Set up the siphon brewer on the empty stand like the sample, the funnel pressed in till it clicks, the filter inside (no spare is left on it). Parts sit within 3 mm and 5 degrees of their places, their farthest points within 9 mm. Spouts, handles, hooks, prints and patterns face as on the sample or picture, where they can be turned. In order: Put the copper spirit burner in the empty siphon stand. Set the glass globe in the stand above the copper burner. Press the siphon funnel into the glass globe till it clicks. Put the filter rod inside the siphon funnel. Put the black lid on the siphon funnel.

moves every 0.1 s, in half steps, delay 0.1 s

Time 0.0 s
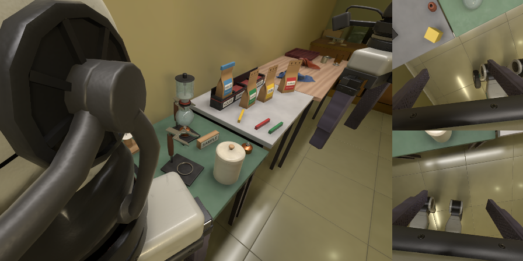C537 R578559326500600500586500551128e652502333 L486572260500600500586500551128e477516187

hold
B503500504
B510500514
B520500527
R497502501 L497502501 B531501540
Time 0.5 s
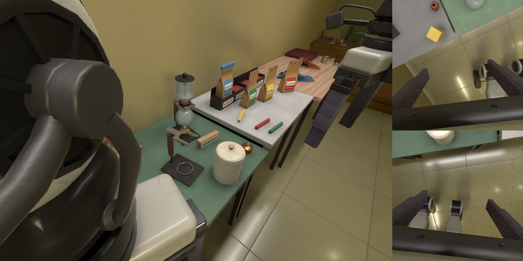C537 R573559328500600500585500553128e649502335 L484572259499600500585501553128e477516186

B540502552
L498502499 B546503561
R497500501 B551503568
B554503572
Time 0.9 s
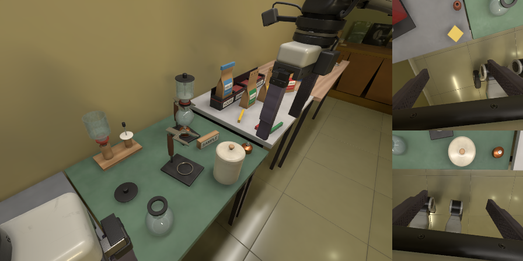C537 R546559335500600500575500567128e622502353 L469572252500600500575500567128e475516179

B555504574
B555504573
R499500497 L499500497 B552504570
B547503564
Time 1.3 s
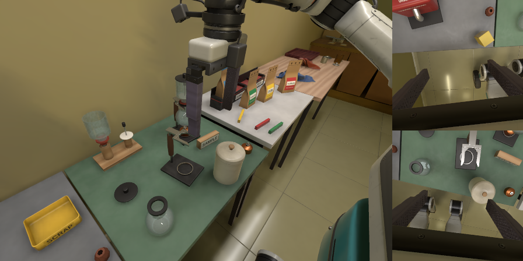C537 R507559337500600500558500582128e577502372 L450572239500600500558500582128e473517170

B541502555
B533501544
L501498503 B524501532
B514501519
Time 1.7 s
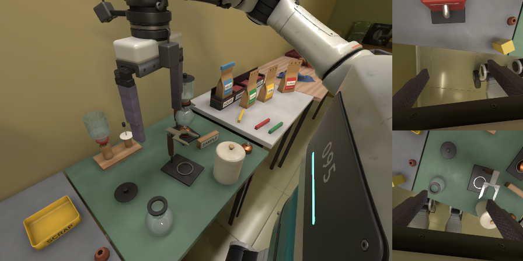C537 R480559333500600500544500590128e541502379 L440572228500600500544500590128e473517162

R503498502
L502500501
hold
hold
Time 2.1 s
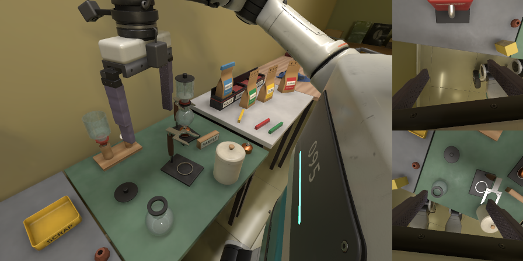C537 R477559332500600500542500591128e534502380 L439572226500600500542500591128e473516160

hold
hold
R510506507498506499460
R522514517494516498460
R542528530489528498460
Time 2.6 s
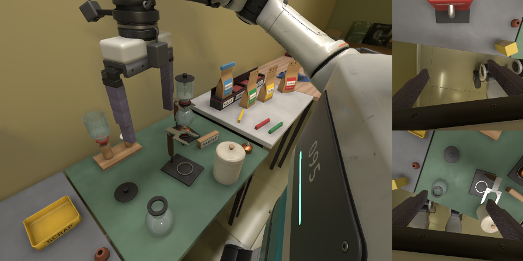C537 R478559333500600500544500590128e535502380 L438572226500600500542500591128e473516161

R559538541486538496500
R568544550484546495467
R571548552482550495500
R575550554482550495500e611546547
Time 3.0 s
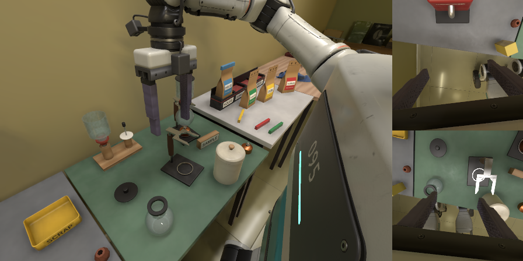C537 R489567341501599490567507574084e549509392 L438572226500600500542500591128e473516161

R573548556483550493500e615546536
R572548555483552493500e619550523
R572550555483552493500
R572548555483548496500
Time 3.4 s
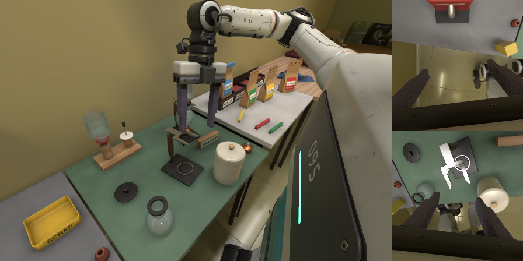C537 R505578353497597476590513541078e575520400 L438572226500600500542500591128e473516161

R572548555483546496500
R572550555484544495500
R572552555484542495500
R570552554486538496500
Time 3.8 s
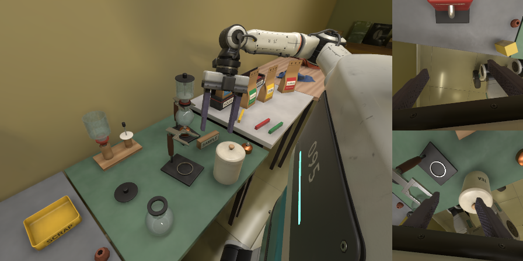C537 R521589365489593465599513505078e603533397 L439572226500600500542500591128e473516161

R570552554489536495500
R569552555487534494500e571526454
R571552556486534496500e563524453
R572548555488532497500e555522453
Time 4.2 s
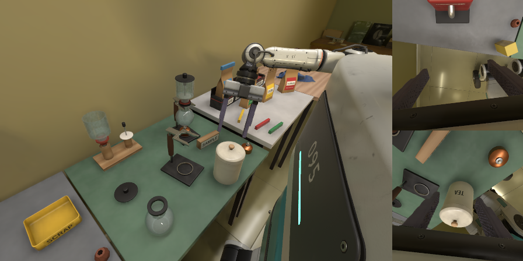C537 R537600377482590459597509476078e622540386 L438572226500600500542500591128e473516161

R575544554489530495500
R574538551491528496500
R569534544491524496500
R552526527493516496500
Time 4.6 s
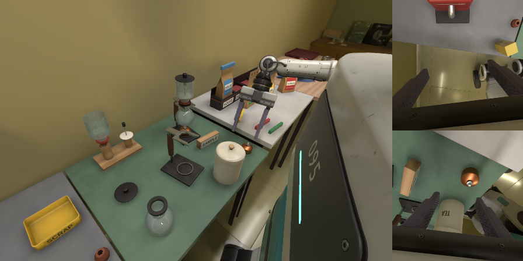C537 R553610388473586456588503453078e633543377 L438572226500600500542500591128e473516161

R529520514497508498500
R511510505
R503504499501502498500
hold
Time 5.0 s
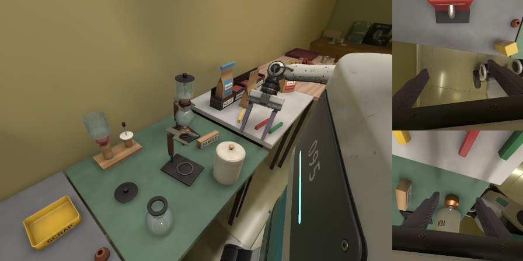C537 R561615392471584455584500446078e636543374 L438572226500600500542500591128e473516161

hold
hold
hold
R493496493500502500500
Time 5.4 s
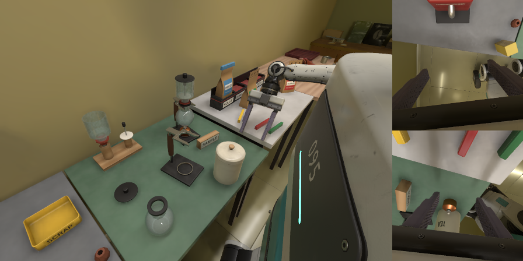C537 R561615392471585456584500445078e636543374 L438572226500600500542500591128e473516161

R482494483501504498500e502506497
R467488466504508498500e504506493
R453486452507512497500e503500495
R448494444506514494500e499496502
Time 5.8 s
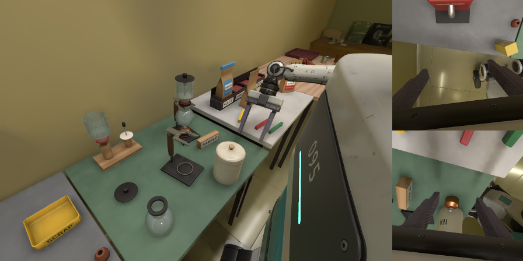C537 R557613388471586458582500443078e636544373 L438572226500600500542500591128e473516161

R450508445505512496500
R463526459503508499500
R475540472
R481550478
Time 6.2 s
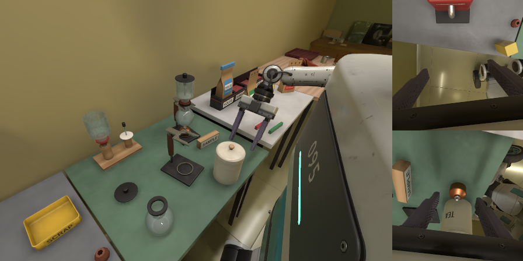C537 R546615377470588464577500436078e635543374 L438572226500600500542500591128e473516161

R483552479500500500480
R487542484e486504514
R491528489e489506509
hold
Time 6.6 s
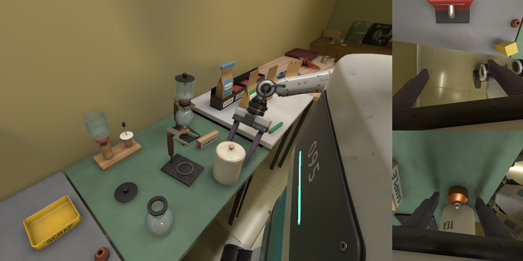C537 R543626373470588464577500436078e632542378 L438572226500600500542500591128e473516161

R498504499
R500500500
R500500500500500500460
R500500500500500500460
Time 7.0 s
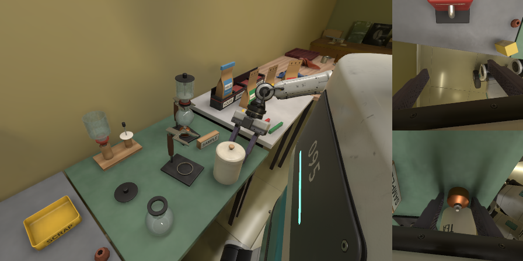C537 R542627372470588464577500436058e631542379 L438572226500600500542500591128e473516161

R500500500500500500490
R500500500500500500490
R500500500500500500490
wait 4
R500486500
R495472504
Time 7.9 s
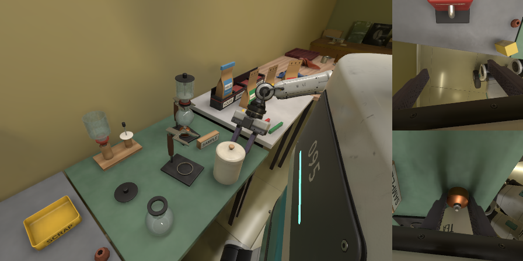C537 R542627372470588464577500436044e631542379 L438572226500600500542500591128e473516161

R476464518500498500500
R451462530500494500500
R425468530500492500500
R406474519500492500500
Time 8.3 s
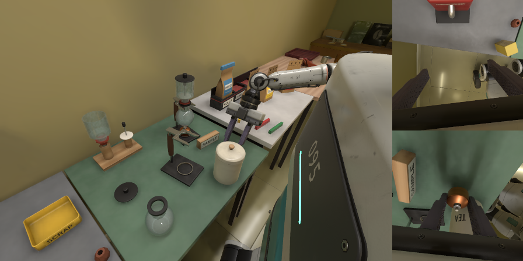C537 R534619377471588463578500438044e627541383 L438572226500600500542500591128e473516161

R399484493500492500500
R401492465502494501500
R409500445501496503500
R414506434499496502500
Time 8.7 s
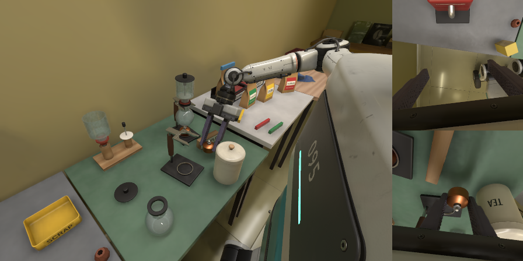C537 R513616373473589462582500442044e605536396 L438572226500600500542501591128e473516161

R420510433499496502500e400478520
R431512438501496503500e406480512
R450508452501496503500
R472506470
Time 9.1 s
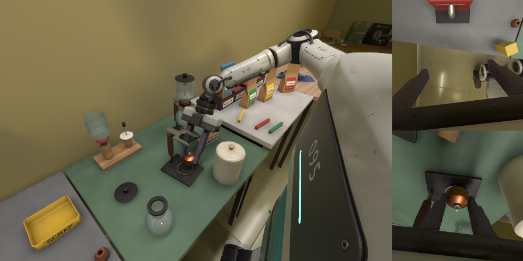C537 R497619359474588461584500445044e584531401 L438572226500600500542501591128e473516161

R487502487
hold
hold
hold
hold
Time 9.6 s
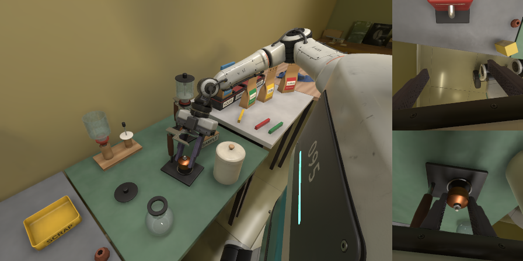C537 R494619357474588461584501446044e578531401 L438572226500600500542500591128e473516161

R501506498
R501514498
R502520501
R502522501
R500518500501500498500
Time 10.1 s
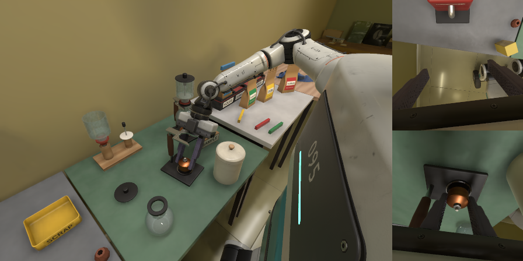C537 R494622357474588460584500446044e578531401 L438572226500600500542500591128e473516161

R500512500
R500506500
hold
hold
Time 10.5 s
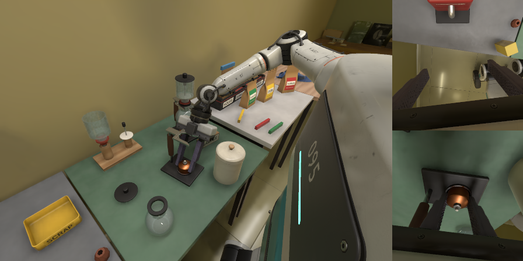C537 R494625357475588461584500446044e576532401 L439572226500600500542500591128e473516161

R500502500500500500518
hold
hold
hold
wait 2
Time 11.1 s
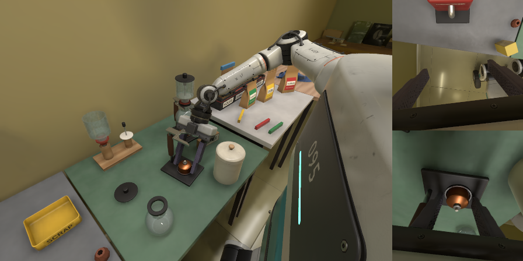C537 R494625357475588461584500446062e576532401 L438572226500600500542500591128e473516161

R502492504
R504480508
R513458513499506497500
R523434520499518494500
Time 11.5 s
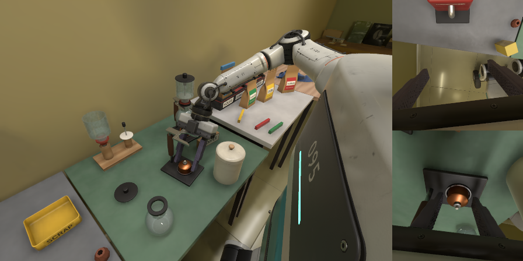C537 R495622358475589461584500445062e578532401 L438572226500600500542500591128e473516161

R526418519501534491509
R521412512500548486500
R511410502498556484540
R496412495499560483540e499472497
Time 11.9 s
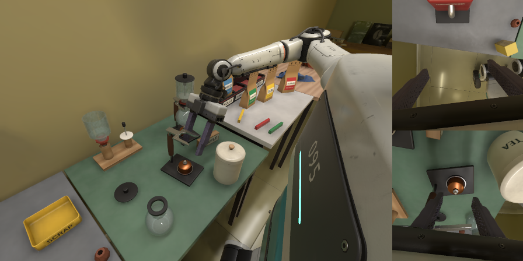C537 R500604361471591469564494423064e590530400 L439572226500600500542500591128e473516161

R487416484499562483538e474458500
R480424472499562483500
R478438454498560482500
R475456433498560482500
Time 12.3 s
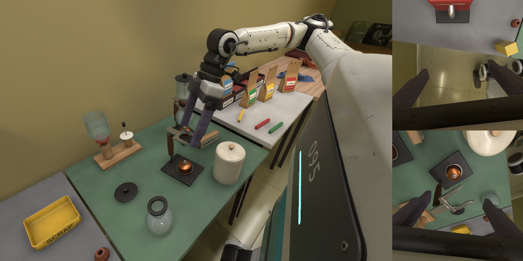C537 R496586357471594482522488403113e586522400 L439572226500600500542501591128e473516161

R470476418498560482500
R465496407498560482500e374422458
R465514405498558482500
R465530407499558483500
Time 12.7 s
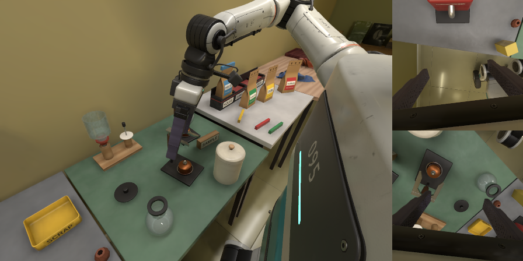C537 R490582338479598493476488404113e562506394 L438572226500600499542501591128e473516161

R470544411499558483500
R473556415499558483500
R477564422498558484500
R480566432498554484500e414514427
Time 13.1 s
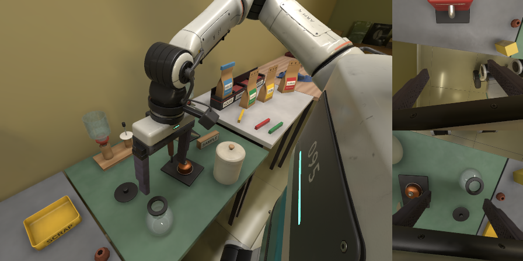C537 R483592319492600500436495423113e534499378 L438572226500600499542501591128e473516161

R485556447499542487500
R490540467499526494500
R496524488498512499500
R499510497
